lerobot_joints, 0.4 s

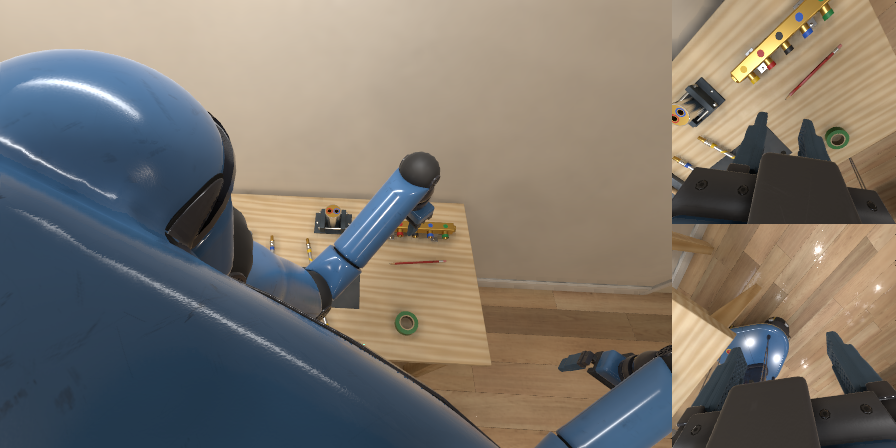R joints 15 9 99 0 -108 -15, 473 -321 162, 0 0 -100, 0 -100 0, 94. L joints -4 10 106 0 -111 -7, 502 186 211, 10 -1 -100, -20 -98 -1, 38. Torso joints 831. Base. Head 42 60. Camera 80 45 920, 37 33 -87, 67 -75 0
{"right_j1.pos": 15.0, "right_j2.pos": 9.1, "right_j3.pos": 98.9, "right_j4.pos": 0.0, "right_j5.pos": -108.0, "right_j6.pos": -15.0, "right_grip.pos": 100, "left_j1.pos": -3.9, "left_j2.pos": 10.3, "left_j3.pos": 106.4, "left_j4.pos": 0.5, "left_j5.pos": -111.0, "left_j6.pos": -7.3, "left_grip.pos": 40, "t1.pos": 830.6, "forward.pos": 0.0, "left.pos": 0.0, "turn_left.pos": 0.0, "pan.pos": 41.8, "tilt.pos": 60.1}

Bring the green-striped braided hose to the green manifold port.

{"right_j1.pos": 15.0, "right_j2.pos": 9.1, "right_j3.pos": 98.9, "right_j4.pos": 0.0, "right_j5.pos": -108.0, "right_j6.pos": -15.0, "right_grip.pos": 100, "left_j1.pos": 9.6, "left_j2.pos": 6.6, "left_j3.pos": 109.2, "left_j4.pos": -0.2, "left_j5.pos": -111.0, "left_j6.pos": -30.7, "left_grip.pos": 41, "t1.pos": 830.6, "forward.pos": 0.0, "left.pos": 0.0, "turn_left.pos": 0.0, "pan.pos": 41.7, "tilt.pos": 60.1}
